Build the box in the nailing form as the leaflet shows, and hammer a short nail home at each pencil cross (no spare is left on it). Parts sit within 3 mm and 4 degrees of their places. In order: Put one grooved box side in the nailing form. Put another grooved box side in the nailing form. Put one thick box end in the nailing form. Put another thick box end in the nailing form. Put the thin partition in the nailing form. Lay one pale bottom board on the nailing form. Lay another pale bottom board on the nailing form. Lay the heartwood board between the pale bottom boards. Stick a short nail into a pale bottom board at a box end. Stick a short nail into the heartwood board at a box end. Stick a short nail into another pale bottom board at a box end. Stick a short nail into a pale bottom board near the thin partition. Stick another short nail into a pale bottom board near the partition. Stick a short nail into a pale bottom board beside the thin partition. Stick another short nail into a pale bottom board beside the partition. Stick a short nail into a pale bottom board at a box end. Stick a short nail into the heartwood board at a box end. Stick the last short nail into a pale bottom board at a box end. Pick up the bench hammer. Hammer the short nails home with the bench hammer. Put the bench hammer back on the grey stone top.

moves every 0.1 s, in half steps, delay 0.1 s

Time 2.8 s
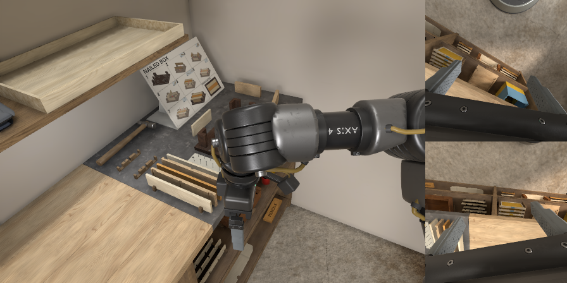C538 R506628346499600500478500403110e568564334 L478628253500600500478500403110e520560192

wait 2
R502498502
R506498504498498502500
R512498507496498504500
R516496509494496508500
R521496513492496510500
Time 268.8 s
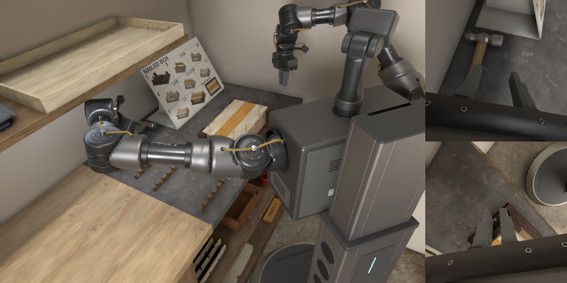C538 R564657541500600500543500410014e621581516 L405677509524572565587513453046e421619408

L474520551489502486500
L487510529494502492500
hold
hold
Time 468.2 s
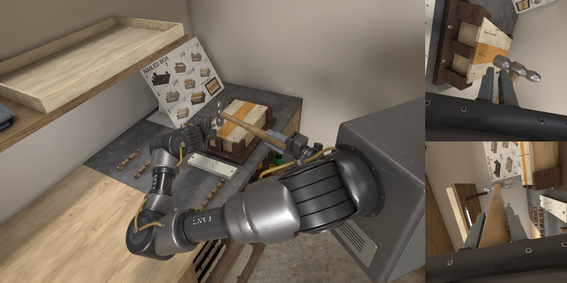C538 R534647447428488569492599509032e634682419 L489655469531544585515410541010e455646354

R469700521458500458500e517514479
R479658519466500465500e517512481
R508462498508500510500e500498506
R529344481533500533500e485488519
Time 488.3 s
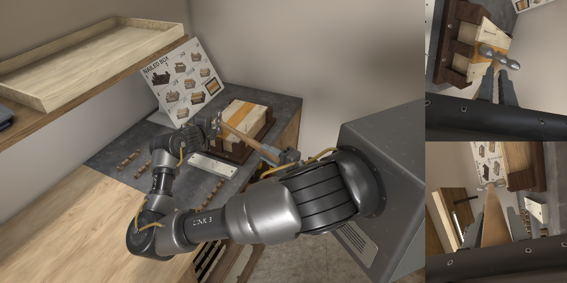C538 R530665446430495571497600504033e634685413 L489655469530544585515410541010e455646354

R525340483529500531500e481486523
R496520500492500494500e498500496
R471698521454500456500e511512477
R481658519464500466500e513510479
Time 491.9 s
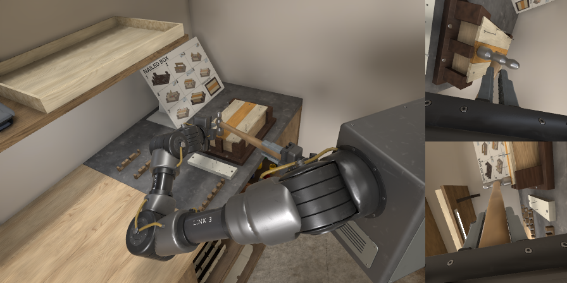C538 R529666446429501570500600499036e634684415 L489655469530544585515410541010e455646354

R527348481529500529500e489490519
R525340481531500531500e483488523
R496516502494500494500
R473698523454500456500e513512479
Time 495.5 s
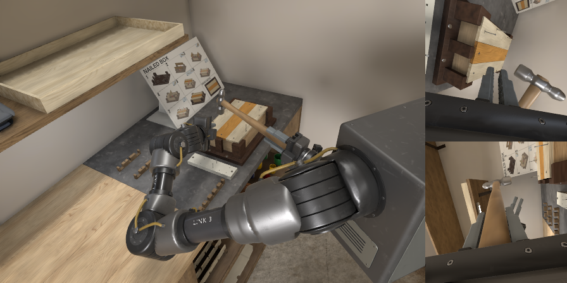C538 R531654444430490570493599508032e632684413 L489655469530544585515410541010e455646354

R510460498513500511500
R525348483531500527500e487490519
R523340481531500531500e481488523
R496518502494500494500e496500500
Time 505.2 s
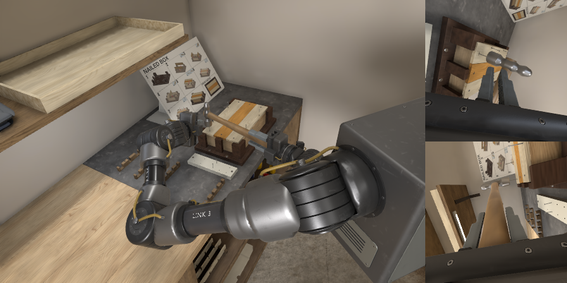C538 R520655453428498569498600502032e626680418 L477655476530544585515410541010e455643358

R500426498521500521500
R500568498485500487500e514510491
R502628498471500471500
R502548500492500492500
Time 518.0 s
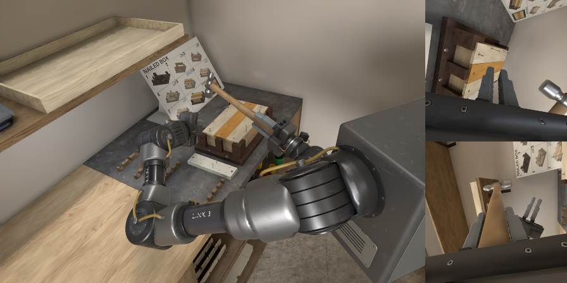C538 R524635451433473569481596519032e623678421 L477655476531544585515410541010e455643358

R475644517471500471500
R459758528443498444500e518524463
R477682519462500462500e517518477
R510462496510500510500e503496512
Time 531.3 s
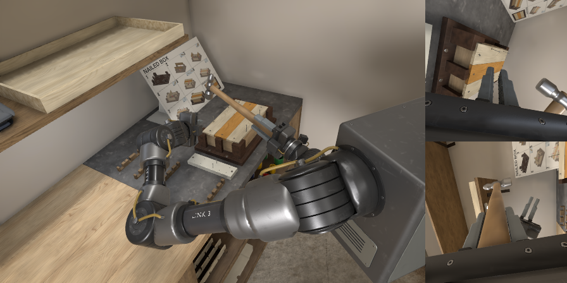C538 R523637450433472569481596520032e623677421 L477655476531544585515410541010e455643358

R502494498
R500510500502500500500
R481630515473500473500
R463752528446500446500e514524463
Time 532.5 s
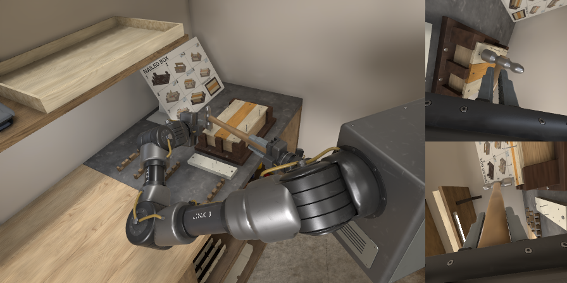C538 R519665453431501572500600499036e624680418 L477655476530544585515410541010e455643358

R525356485529500525500
R525330481533500531500e483480529
R500492498500500500500e494496504
R473688519456500460500e507512478
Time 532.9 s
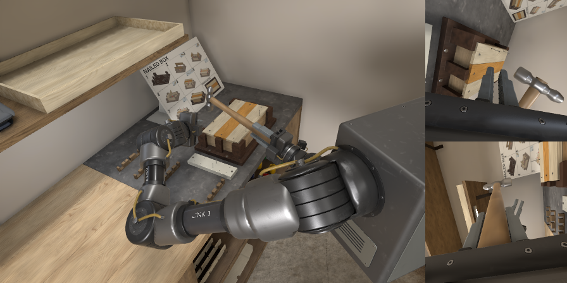C538 R522643450433477570485597517032e624679420 L477655476531544585515410541010e455643358

R479672519462500464500
R506482500504500506500
R523358485525500523500
R525330481531500531500e481480529
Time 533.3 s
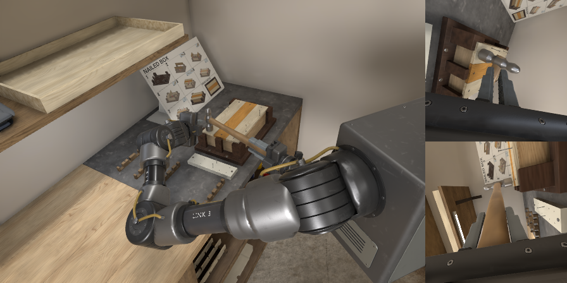C538 R520659452431491572494600507032e626680418 L477655476530544585515410541010e455643358

R500494498498500498500e494496504
R473692519456500458500e509514478
R479674519462500464500e511516475
R504488500504500504500e502500502
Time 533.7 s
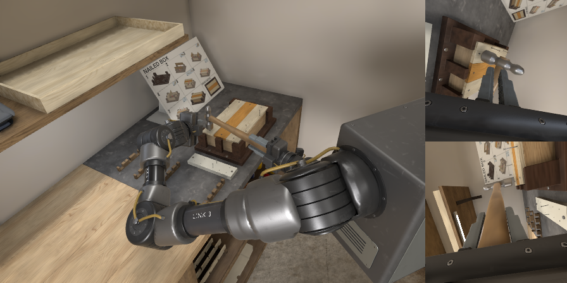C538 R519665453431501572501600499035e624680418 L477655476530544585515410541010e455643358

R523358485529500525500e493486522
R525332481533500531500e483480529
R500496498500500500500e496498502
R473692519456500460500e509516474
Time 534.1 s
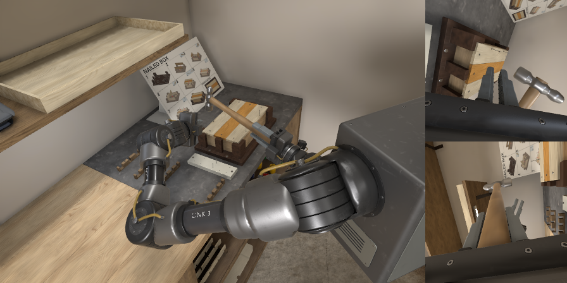C538 R523643450433477570485597517032e624678421 L477655476531544585515410541010e455643358

R479670519462500464500e513516475
R506484500504500504500e502498504
R525360485527500523500e493488522
R527332481531500531500e483482527
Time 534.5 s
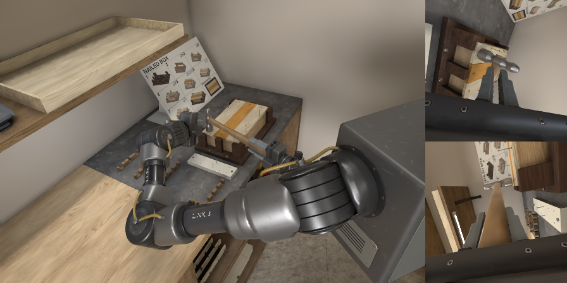C538 R520659452431492572495600507032e625680418 L477655476530544585515410541010e455643358

R500496498498500500500e496498500
R473692521456500458500e509514474
R479672521462502464500e511516475
R506486500504500504500e502500502
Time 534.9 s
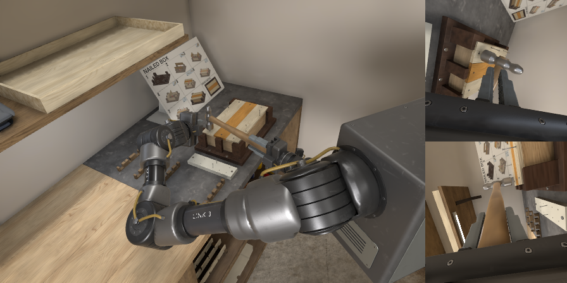C538 R520660452431495572497600504032e625679419 L477654476530544585515410541010e455643358

R523360483527500525500e491488522
R527314477538500534500e483478531
R521358481531500531500e483480525
R512436489
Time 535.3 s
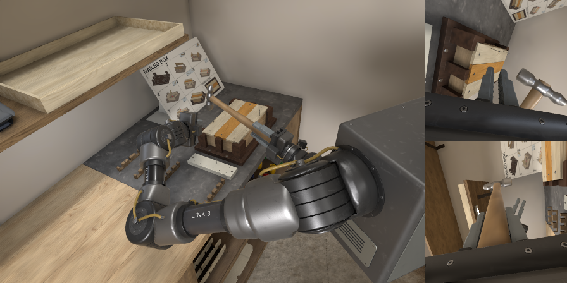C538 R523641450433475570483597519032e624678421 L477655476531544585515410541010e455643358

hold
R500496500
hold
hold
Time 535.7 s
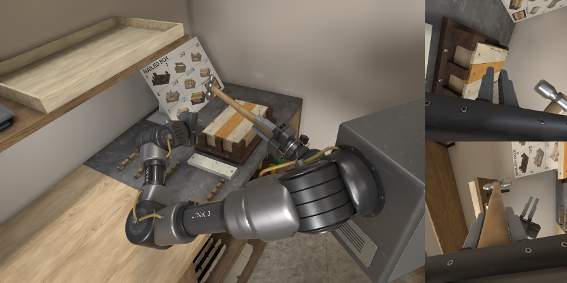C538 R523637450433473569481596520032e623677422 L477655476531544585515410541010e455643358

R475648519471500471500
R455764534442500447500e514524461
R475688523460502462500e511516475
R506466498508500508500e498494510
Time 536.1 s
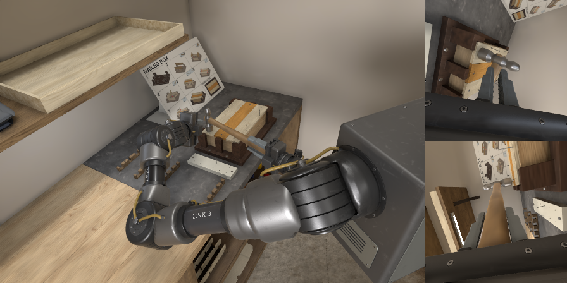C538 R518665453431500572500600499036e624680418 L477655476530544585515410541010e455643358

R527348483529500525500e493486526
R525338481529500529500e485482527
R496518500494500494500e498500498
R471696519454500458500e509516474
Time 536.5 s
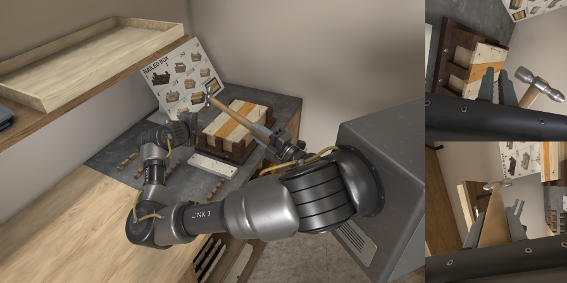C538 R522644451433478571485598516032e623678421 L477655476531544585515410541010e455643358

R481654519467500467500
R508462498510500510500
R527350483529500527500
R525338481531500531500e485480527
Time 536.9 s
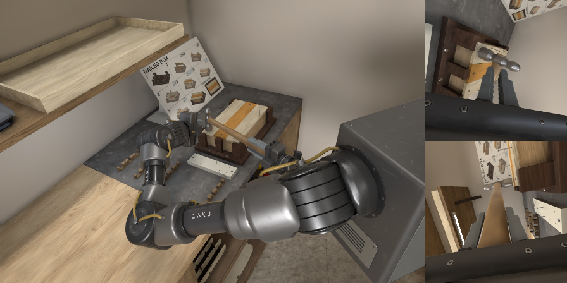C538 R520659452431491572495600507032e625679419 L477655476531544585515410541010e455643358

R496518500494500494500e498498502
R471696521454500456500e509514478
R481658519464500466500e511516479
R508464498508500510500e502496506
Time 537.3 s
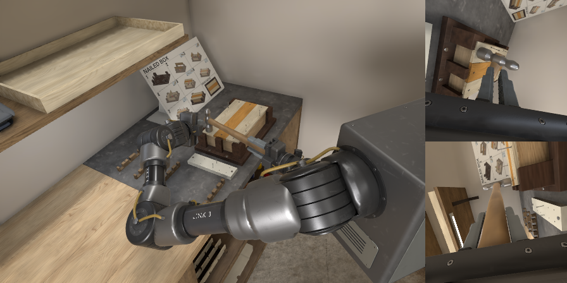C538 R518665453431499572499600501034e624679419 L477655476530544585515410541010e455643358

R527350483527500525500e491484524
R525338481529500529500e485480527
R496518502494500494500e498500498
R471698521454500456500e509518474
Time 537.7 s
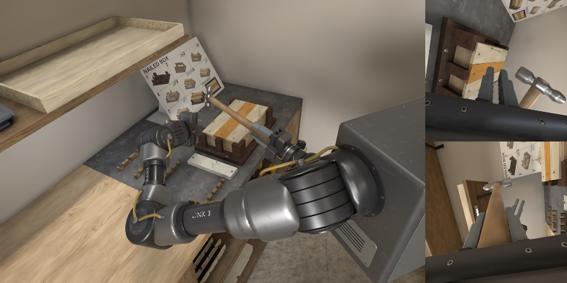C538 R522644451432478570485597516032e623677422 L477655476531544585515410541010e455643358

R481658519465502468500e511516477
R508466498508500510500e500498506
R527348483529500527500e491484524
R525338481531500529500e485482525
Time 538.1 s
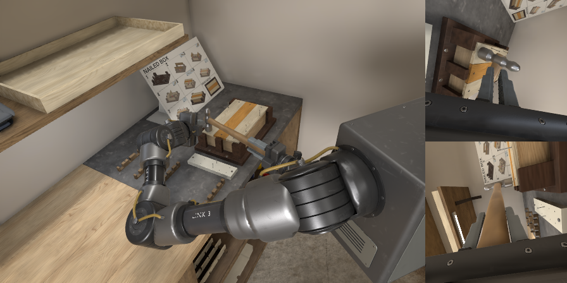C538 R520659452431491572494600507032e625679419 L477655476531544585515410541010e455643358

R496516500494500494500e498500496
R471698521454500456500e509516474
R481660519464502466500
R508462498508500510500
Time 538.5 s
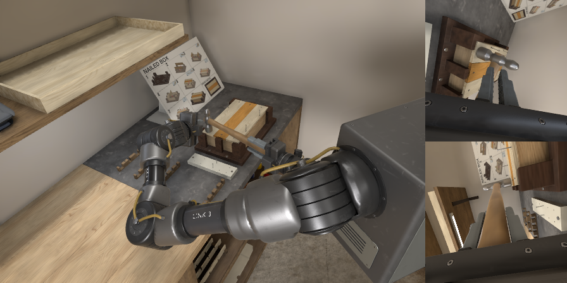C538 R518665453431500572499600500035e624679420 L477655476530544585515410541010e455643358

R527348483527500527500e491486524
R525338481531500529500e485480529
R496516502494500494500e496498500
R471698521454500456500e509516474
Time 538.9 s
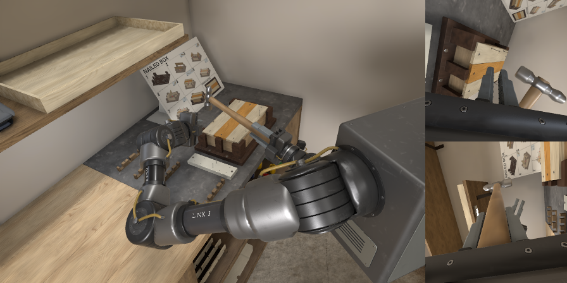C538 R522644451432477570485597517032e623677422 L477655476531544585515410541010e455643358

R481660519464502466500e511516477
R508466498508500510500e500498504
R527348483529500529500e493486524
R529314479538500534500e483478531
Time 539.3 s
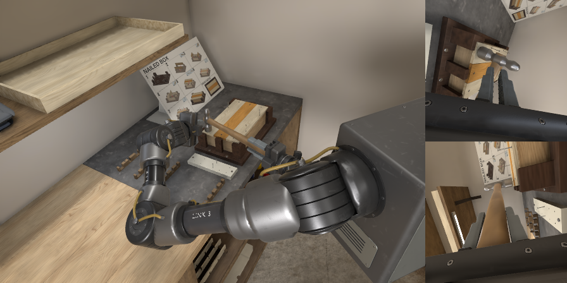C538 R520659452431491572494600507032e624679420 L477655476531544585515410541010e455643358

R521366481529500527500e485480523
R512438489515500513500
R502488498
hold
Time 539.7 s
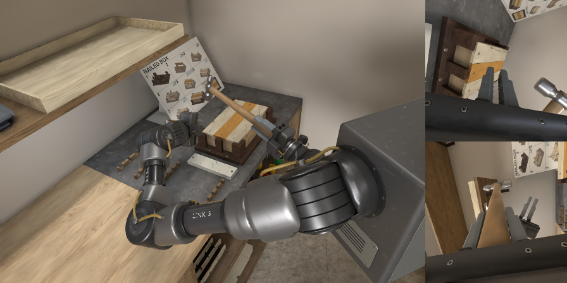C538 R523638450433473569482596520032e622676424 L477655476531544585515410541010e455643358

hold
hold
R518494499e518512495 L518494497
R538494500504498504500e538522490 L538488494
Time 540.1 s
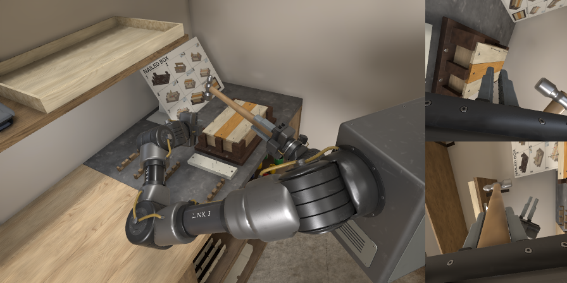C538 R523638450433473569481596520032e622676424 L477655476530544585515410541010e455643358

R566494501502498504500 L566482491500502500500
R584492500502498504500 L584478488
R592492500502498504500 L596486488
R590494500502496502500 L595494486
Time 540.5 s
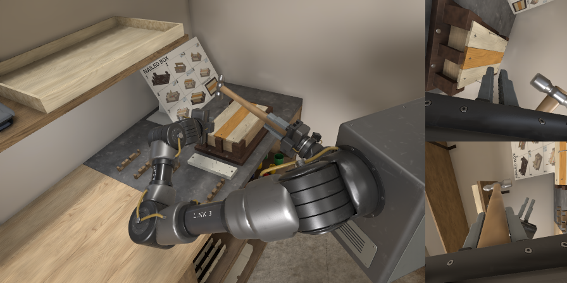C538 R535637450432474568482597519032e632680423 L490652474531544584515410541010e456644360

R590494500500496502500e585504518 L593508486
R588494500e583500518 L589516486
R574492501502498504500e573498515 L578518491
R554494502 L558512493
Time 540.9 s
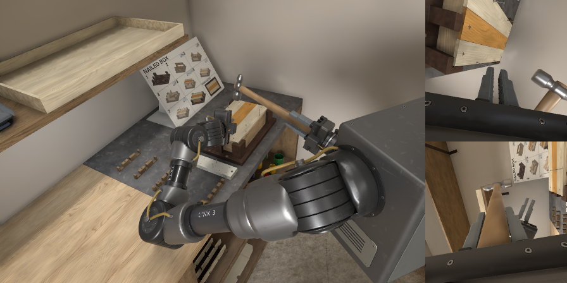C538 R553637450430476567483597516032e648681426 L507653472531544584515410541010e460649363

R530494501 L532508495
R512496499504500504500
hold
hold
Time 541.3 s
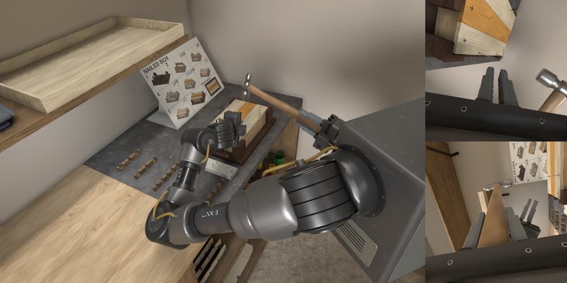C538 R558636450429477567483597515032e655681427 L513655471531544584515410541010e463652364

hold
hold
R496590500481500479500
R494660500464500462500e532526449
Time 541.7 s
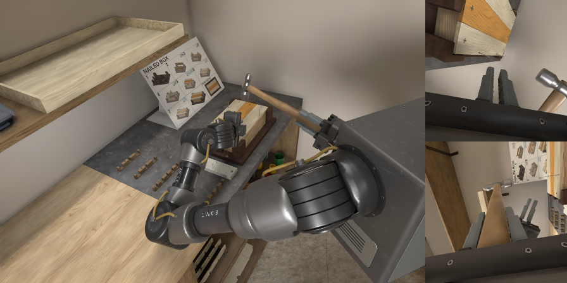C538 R558637450429478567483597515032e655681427 L513655471531544584515410541010e463652364

R498612500477500473500
R502468500511500512500
R502392502525500525500
R500386500527500531500
